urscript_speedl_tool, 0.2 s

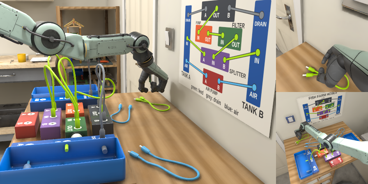R 48 328 1238, -22 95 21, 89 11 45, 6, tips 22 38 129, 24 74 131, 8 53 89, -14 48 80. Base. Camera 371, 0 25 97, 100 0 0

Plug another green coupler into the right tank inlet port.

speedl(in_tool([-0.006, 0.001, 0.009, 0.00, 0.00, 0.00]), a=5)
rq_move(240)
set_thumb([0.000, 0.000, 0.000])
set_index([0.000, 0.000, 0.000])
set_middle([0.000, 0.000, 0.000])
set_ring([0.000, 0.000, 0.000])
set_base([0.000, 0.000, 0.00])
